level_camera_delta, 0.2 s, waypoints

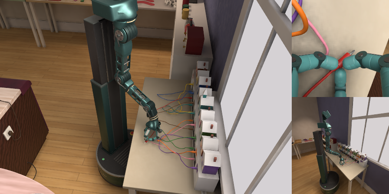R 33 1302 987, -32 83 -45, -95 -27 17, 10, tips 0 -13 136, 11 7 136, -12 7 136. Base. Camera 1309, 1 67 74, 100 -2 0

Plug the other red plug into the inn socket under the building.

R499502499500500501494t500501500i497499500m503499500
